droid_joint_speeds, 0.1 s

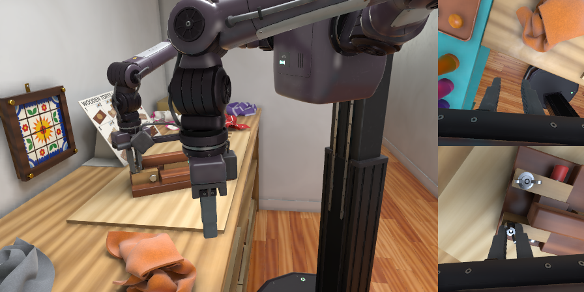R joints 89 31 -107 72 -72 4 23, 566 -202 915, 0 0 -100, -94 -33 0, 12. L joints 113 56 -122 96 -76 11 115, 495 332 1010, 0 0 -100, -23 -97 0, 31. Torso joints 797. Base. Camera 614 737 1279, -31 -89 -32, -94 34 -4

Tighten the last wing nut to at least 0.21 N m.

[-0.01, -0.04, -0.05, -0.07, 0.06, 0.03, 2.08, 1.00, -0.03, -0.01, -0.01, -0.01, 0.04, -0.02, 0.00, 0.72, 0.016, 0.000, 0.000, 0.00]
